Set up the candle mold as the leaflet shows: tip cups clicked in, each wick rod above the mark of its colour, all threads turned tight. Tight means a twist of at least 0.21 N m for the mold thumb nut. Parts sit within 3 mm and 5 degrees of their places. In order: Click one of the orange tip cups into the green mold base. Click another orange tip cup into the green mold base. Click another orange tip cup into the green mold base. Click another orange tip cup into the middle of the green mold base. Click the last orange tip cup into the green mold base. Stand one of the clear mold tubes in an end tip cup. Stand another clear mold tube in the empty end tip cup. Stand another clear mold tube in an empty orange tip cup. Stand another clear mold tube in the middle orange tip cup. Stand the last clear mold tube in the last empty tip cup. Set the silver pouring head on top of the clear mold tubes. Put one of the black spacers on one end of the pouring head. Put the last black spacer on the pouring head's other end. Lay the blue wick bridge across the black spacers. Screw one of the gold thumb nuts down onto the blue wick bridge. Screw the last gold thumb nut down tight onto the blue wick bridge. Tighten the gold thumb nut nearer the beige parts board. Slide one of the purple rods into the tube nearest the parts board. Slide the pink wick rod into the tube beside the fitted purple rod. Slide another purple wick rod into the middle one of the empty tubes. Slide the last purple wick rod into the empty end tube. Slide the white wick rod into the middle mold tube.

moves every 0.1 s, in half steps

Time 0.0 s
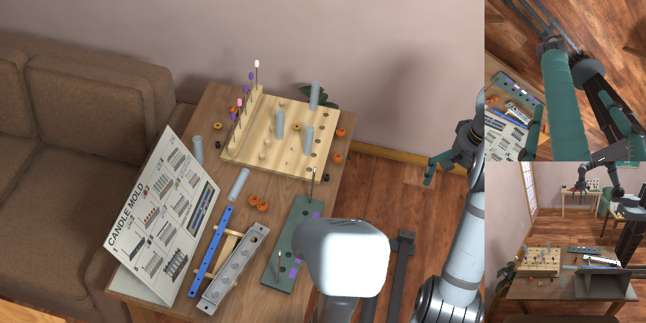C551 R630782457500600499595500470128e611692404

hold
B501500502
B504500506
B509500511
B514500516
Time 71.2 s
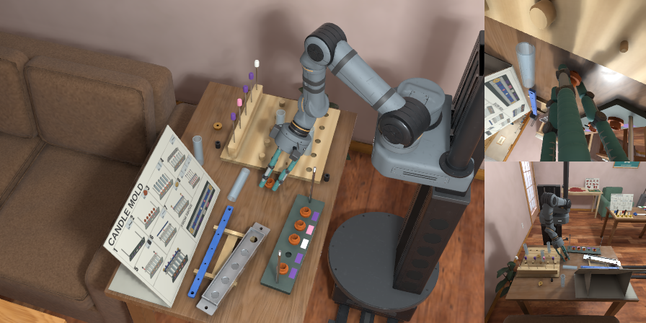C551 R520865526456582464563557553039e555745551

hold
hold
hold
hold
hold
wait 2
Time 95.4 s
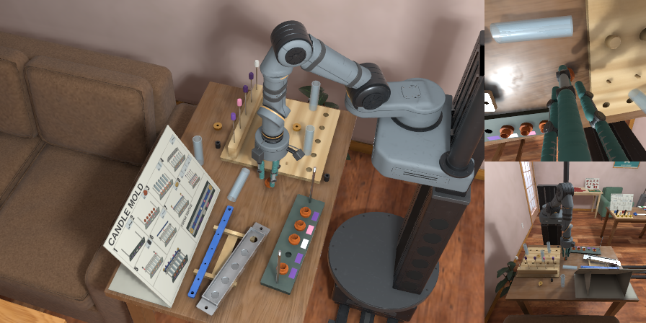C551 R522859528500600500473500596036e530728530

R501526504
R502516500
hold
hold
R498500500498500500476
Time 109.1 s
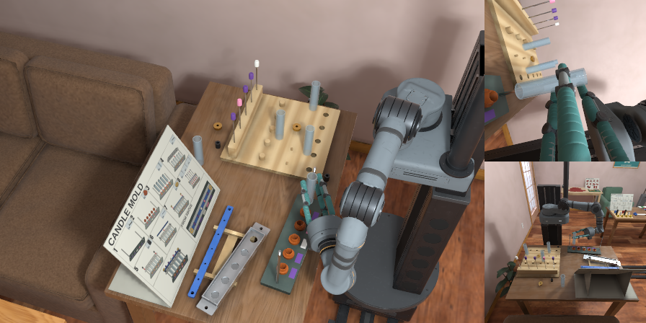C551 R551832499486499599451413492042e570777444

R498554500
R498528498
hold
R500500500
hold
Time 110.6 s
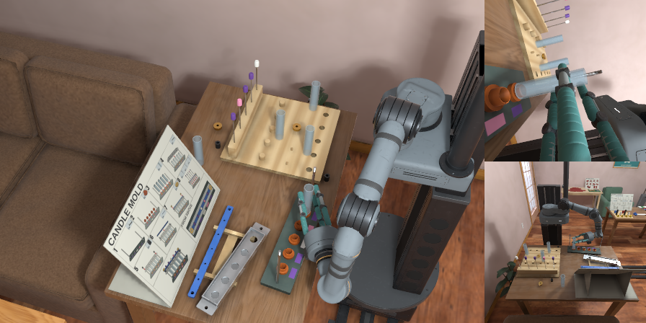C551 R550843499486499599451413492042e570789446

R500508500
R498504500
hold
hold
R500500500
hold
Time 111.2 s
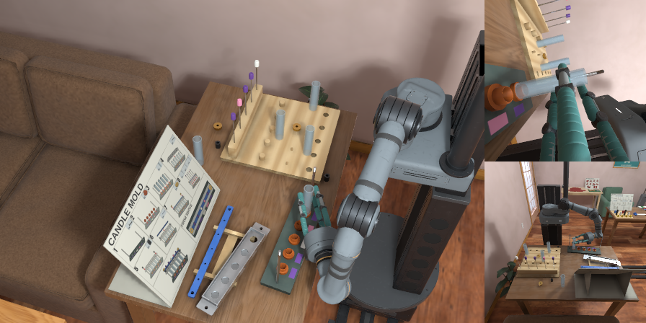C551 R550844499486499599451413492042e570790446

hold
hold
R500500500500500500510
hold
hold
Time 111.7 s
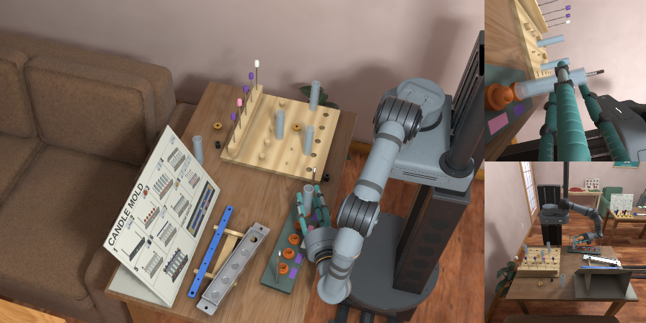C551 R550844499486499599451413492052e570790446

hold
R502500488
R505498459
R509480444
R507442456
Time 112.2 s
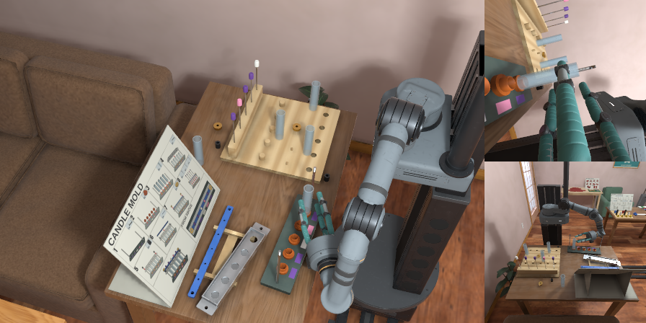C551 R551840490486500599451413493052e573791444

R503410479
R501394496
R499392508
R494396527
R493414542498502502491
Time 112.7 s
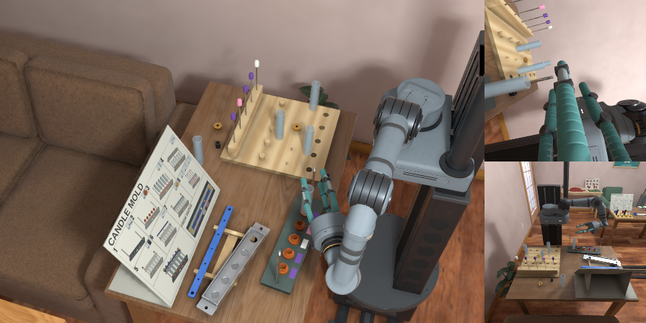C551 R550813492486501599451413494052e573762443

R490448548488506502500
R492476546476508504500
R492492546470510505500
R490502550466510504500
R488508559464510504500
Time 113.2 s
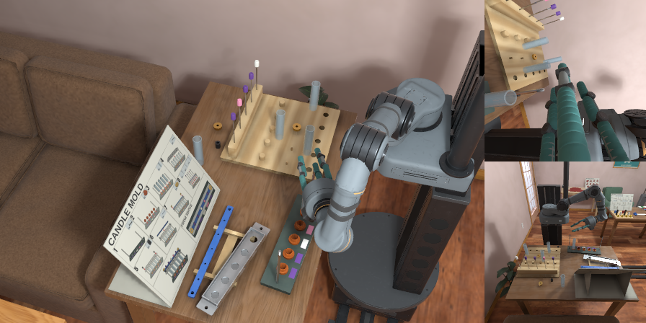C551 R548808506492527596454414520043e567738457

R487514565464512504500
R485516567464512504500
R485516569465510506500
R485516569463510506500
R485514569462510504500
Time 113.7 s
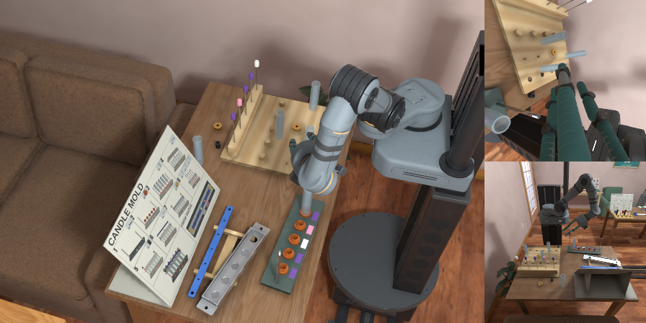C551 R544813523498555584461423550043e562719482

R485514569464510504500
R485516567466510504500
R483514568464510504500
R481514570464508504500
R483514570464508504500e524472605
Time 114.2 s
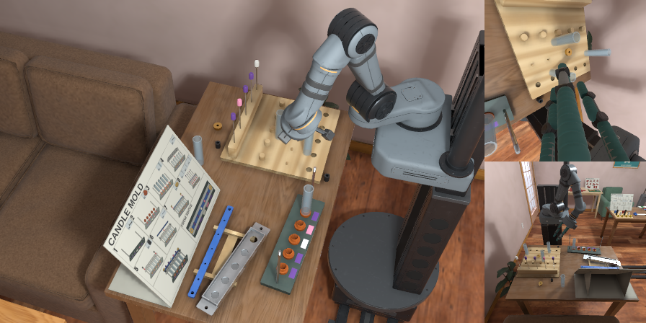C551 R539817545503582557470446579043e563706514

R485514569464510504500
R485512567466510506500
R483512570466508506500
R483514570464508504500
R483512568464510504500
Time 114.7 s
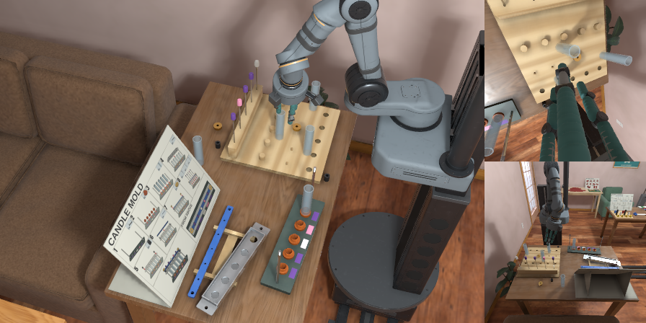C551 R536821561503596529479473594043e568703541

R483512566465510506500
R484514562466508506500
R486522551472506505500
R490530536480504503500
R495538519
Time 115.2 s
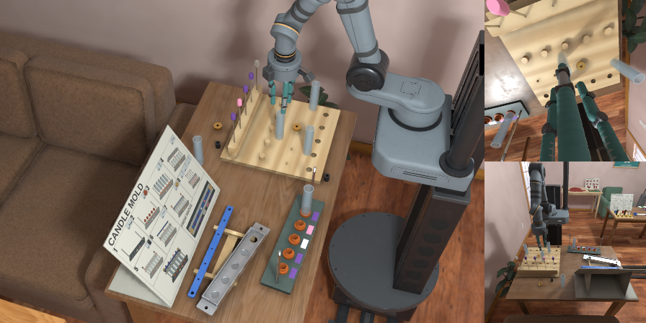C551 R531828577501600500487500599043e564705564

R497536509
R500520502500500502500
hold
hold
hold
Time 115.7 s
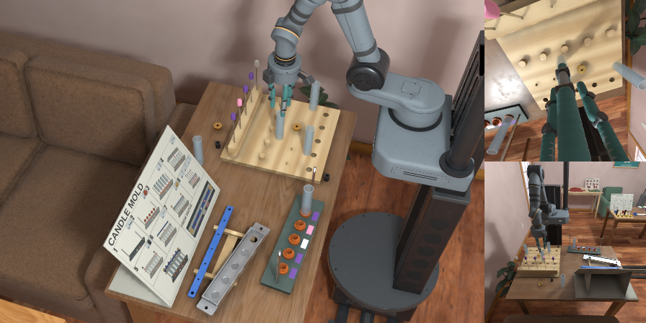C551 R532831578500600500487500599043e560707567

R499514496
R501528494
R501534494
R502536498
R500534500
